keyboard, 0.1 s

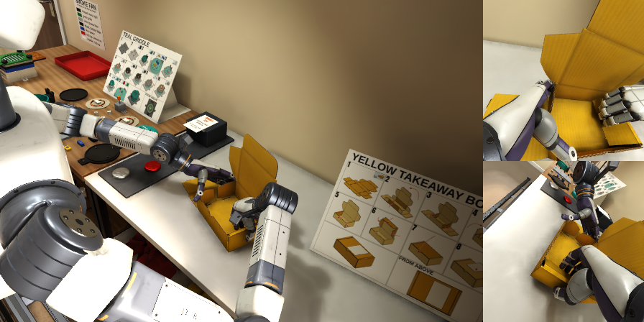R 51 739 684, 0 100 0, -52 0 85, 37, tips 15 20 124, 21 72 125, 4 72 125, -12 68 122, -27 69 110. L -20 729 816, 44 58 -68, -75 -17 -63, 96, tips 15 37 106, 21 -130 107, 4 -131 108, -12 -131 104, -30 -124 85. Base. Camera 1575, 4 59 81, 100 -6 0

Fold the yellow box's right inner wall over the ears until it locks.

R> x16
